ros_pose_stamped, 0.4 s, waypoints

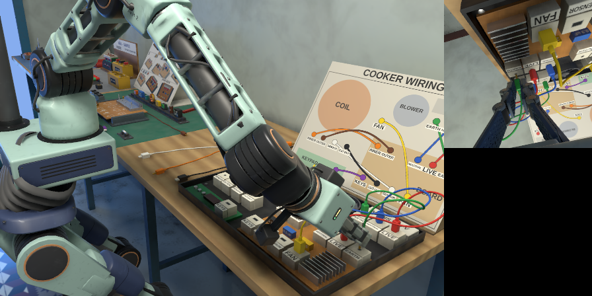R 311 -610 875, 75 -2 -66, 3 100 0, 11. Base. Camera -195 -942 1257, 53 76 -38, 82 -58 0
pose: {position: {x: 0.3114, y: -0.6105, z: 0.8746}, orientation: {x: 0.014, y: 0.911, z: -0.006, w: 0.412}}
gripper: {position: 0.0106}
base: {forward: 0.0000, left: 0.0000, turn_left: 0.000}

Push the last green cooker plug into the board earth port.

pose: {position: {x: 0.3116, y: -0.6107, z: 0.8621}, orientation: {x: 0.014, y: 0.911, z: -0.007, w: 0.412}}
gripper: {position: 0.0000}
base: {forward: -0.0001, left: 0.0002, turn_left: 0.000}
